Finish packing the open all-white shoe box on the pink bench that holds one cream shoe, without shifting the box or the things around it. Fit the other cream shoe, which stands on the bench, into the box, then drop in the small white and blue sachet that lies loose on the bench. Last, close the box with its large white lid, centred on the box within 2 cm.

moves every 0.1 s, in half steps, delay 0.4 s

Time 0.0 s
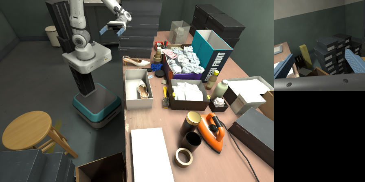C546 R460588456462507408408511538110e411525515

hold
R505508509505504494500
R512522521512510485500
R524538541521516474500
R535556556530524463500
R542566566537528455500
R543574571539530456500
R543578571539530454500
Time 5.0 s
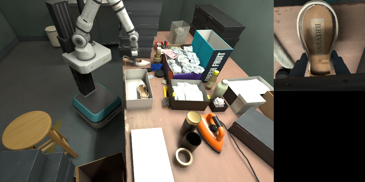C546 R498676509500600500488500599049e448539512

R500422500500508500500
R500400498500512500504
R499392490500518500500
R498400478500522500500
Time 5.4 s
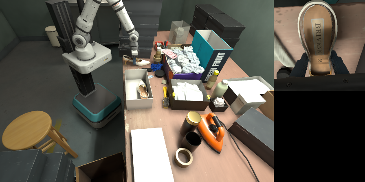C546 R498672509500600500489500599047e445537512

R498420460500528500500
R499442446500534500500
R498464438500538500500
R499480434500538500500
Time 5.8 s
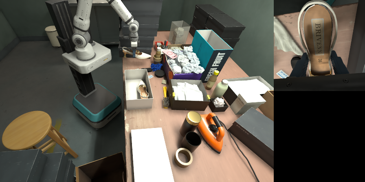C546 R498653507500600500499500600047e433531513

R497494431500538500500
R497500429498538500500
R497502429498538500500
R497502429498538500500
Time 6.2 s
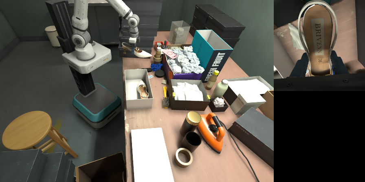C546 R497643496500600501524500597047e424528510

R497502429500538500500
R497500429500538500500
R497500429500538500500
R497502429498536500500
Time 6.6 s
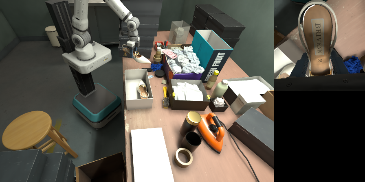C546 R497643481500600500550500587047e425529506

R497502429498536500500
R499502430498538498500
R497502429500538498500
R497500429500538500500
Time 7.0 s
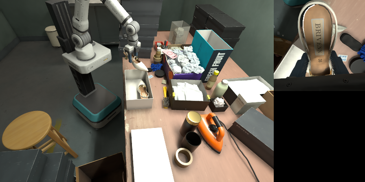C546 R496643467500600501572500570047e428530500

R497500429500538500500
R497502429500538500500
R497502429498536500500
R497502431498536500500
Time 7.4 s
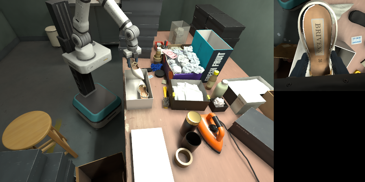C546 R496644452500600500588500548047e430532494

R497500445500530500500
R498500462500520500500
R500498480498510500500
hold
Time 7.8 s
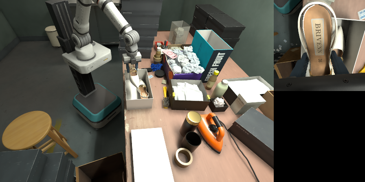C546 R495645437500600500597500522047e433536486

hold
hold
hold
R500514496
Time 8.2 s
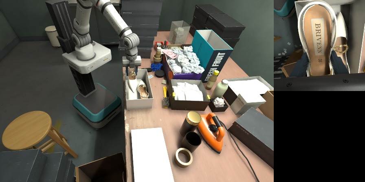C546 R495645430500600500600500509047e435538482

R501532492
R503560490
R503578494
R500590498
R500590498
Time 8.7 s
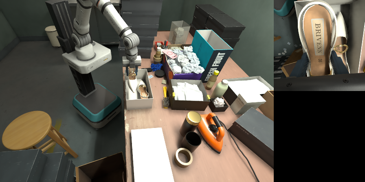C546 R495646430500600500600500509047e435538482

R498574500
R498556500
R500534500
R500522500500500500510
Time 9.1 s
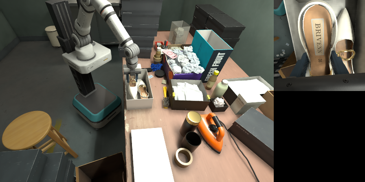C546 R496661428500600500600500509047e441544476

R500510500500500500507
hold
hold
hold
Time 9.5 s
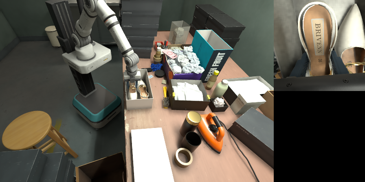C546 R496674428500600500600500509047e446549472

hold
R500478502
R500454502
R500424502
R502406502500496500500
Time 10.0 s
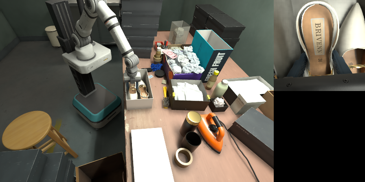C546 R496675428500600500600500509054e446550471

R511402511500484500500
R520414522500470500500
R533440533500456500500
R540468542500446500497
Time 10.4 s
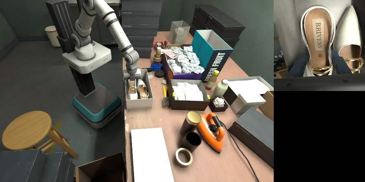C546 R496667428500600500600500509054e443546474

R544488547500440502500
R544496545500438500500
R542500544500438500500
R542500546500438500500
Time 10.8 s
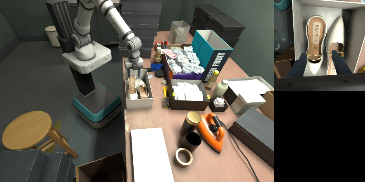C546 R500649432500600500596500529054e438540481

R544500547500438500500
R544500545500440500500
R542500544500440500500
R544500547500438500497
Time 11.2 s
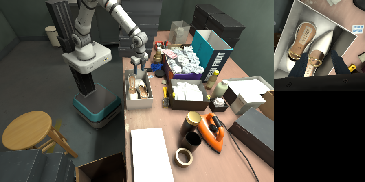C546 R508648442500600500574500567051e442540485

R544500547500438500500
R542504544500438500500
R538512540500440500500
R536526538500440500500
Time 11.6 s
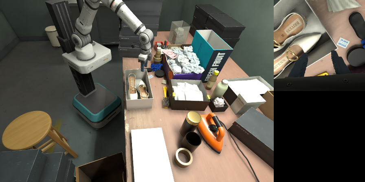C546 R517648451500600500538500592051e446542489

R533546533500440500500
R525566527500442500500
R515586516500450500500
R505594507500458500500
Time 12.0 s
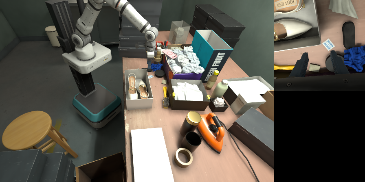C546 R526649461500600500494500600048e451544492

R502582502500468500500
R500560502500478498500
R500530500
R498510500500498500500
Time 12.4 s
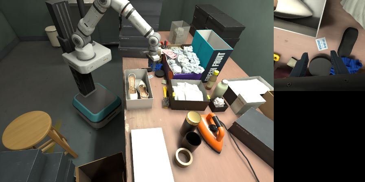C546 R532662466500600500455500589048e459550493

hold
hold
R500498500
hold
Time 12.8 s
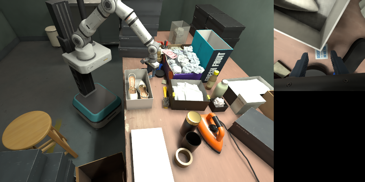C546 R532675467500600500440500580048e465556491

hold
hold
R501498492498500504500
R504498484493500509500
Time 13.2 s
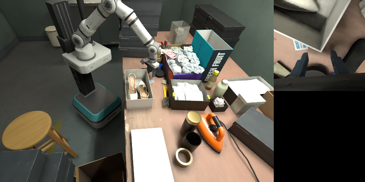C546 R532675466500600500440500580048e465556491

R507498473486500519500
R508496465482500524500
R504498456479502526500
R503502454479502526500
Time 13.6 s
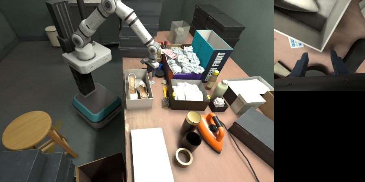C546 R532675466499600499440500580048e465556491

R502504462484500521500
R503504472488500515500
R499502486
hold
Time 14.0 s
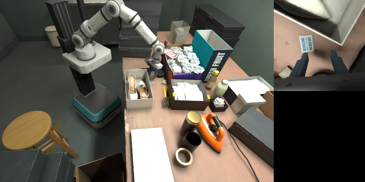C546 R533674459484598488441500581048e471563490

hold
R500498500
hold
hold
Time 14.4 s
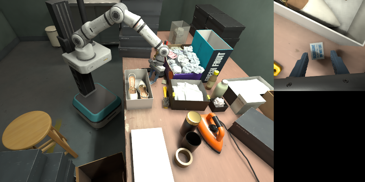C546 R533675453473594480441500581048e475570489

hold
R498502498
R498504496500498500500
R497508494
R497508494500498500500
R495508493500498500500
R495508493500496500500
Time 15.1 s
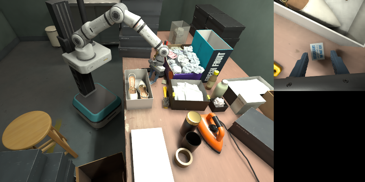C546 R533676452473594480441500581048e475569489

R497508492
R497508494
R498510496500498500500
R498512498
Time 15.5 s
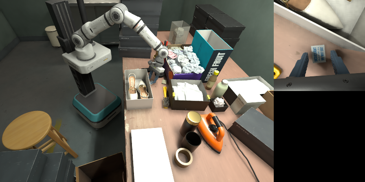C546 R532677451473594479439500580048e475570489

R500512500
R498512500
R500512500
R500500500
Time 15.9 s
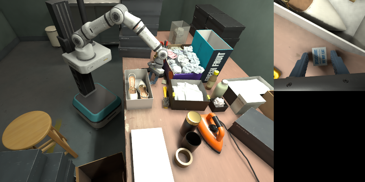C546 R532679450473594479438500579048e475571488

hold
hold
hold
hold
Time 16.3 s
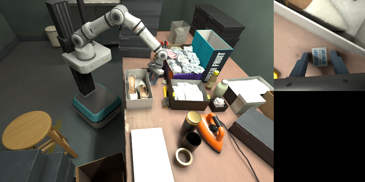C546 R532681450473594479438500578047e476572488

hold
R498500500500500500497
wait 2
R500500500500500500497
hold
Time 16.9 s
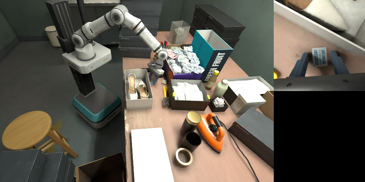C546 R532681450473594479438500578048e476571488

R500500500500500500497
hold
R500500500500500500497
hold
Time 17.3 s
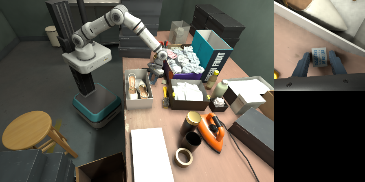C546 R532681450473594479438500579042e476571488

R500500500500500500497
hold
R500500500500500500497
hold
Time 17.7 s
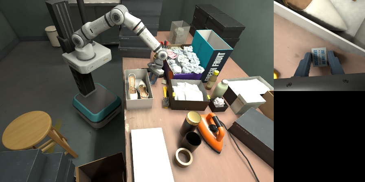C546 R532681450473594479438500579036e476571488

R500498500498500500497
hold
R500500500500500500500
hold
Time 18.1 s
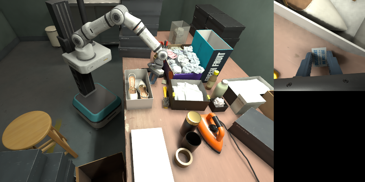C546 R532681450473594479438500579031e476572488

hold
R500480500500504498500
R500456500500506498500
R500424500502510496500
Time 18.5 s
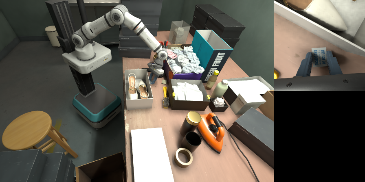C546 R532681450473594479438500579030e476571488

R500406502503514494500
R498396502503516492500
R492398501503520492500
R482416498505524490500
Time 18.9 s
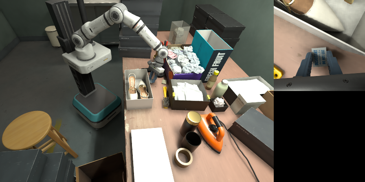C546 R532675450473594480440500580030e475569488

R470438497507528491500
R456462494507532489500
R451482491505534486500
R447494491505534486500
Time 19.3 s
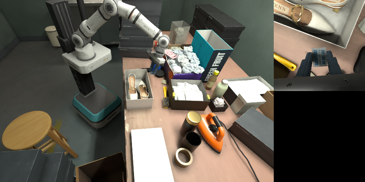C546 R530652450477596486454502589030e465557489

R447500491505534488500
R447508491505534486500
R451518491505532486500
R460536494505524490500
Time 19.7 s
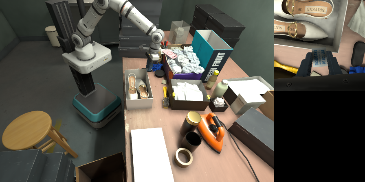C546 R522647449483598494473501596030e457550488

R472552495505516494500
R486562499
R494562499
R500550500500500500500
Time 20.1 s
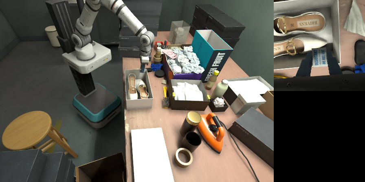C546 R511650447492600501496499600030e448544486

R500536500500500500512
R500518500
hold
hold
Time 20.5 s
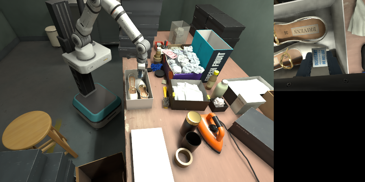C546 R509662446494600503501497600030e449546483

hold
hold
hold
hold
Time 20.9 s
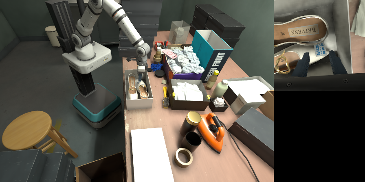C546 R509666446494600503501497600042e451548482

R498476500
R500452498500502500500
R501426486500506496500
R503416470503514494500
R506428440505528490500
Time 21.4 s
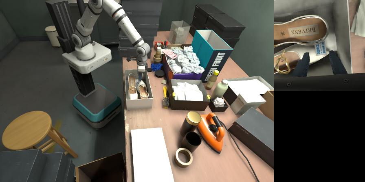C546 R509666446494600503501497600042e451548482

R509456414508540485500
R512480397508546481500
R511492391508550481500
R511496389508552479500
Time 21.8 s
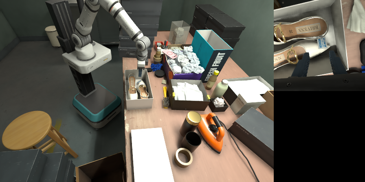C546 R509652443496600504506496600042e446543484

R511498387508552479500
R511496387508550479500
R511496387508550479500
R511496387508552479500
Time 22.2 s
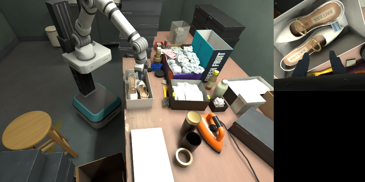C546 R512646424510599508536489593042e443546474

R509496384508552479500
R509494384508550479500
R509494384508550479500
R509496384508552479500
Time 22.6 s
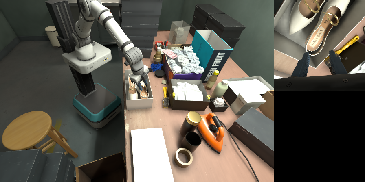C546 R514645397530595507567474569042e442556458

R509500384508552479500
R509508384508554479500
R509520386508556477500
R511536393508556477500
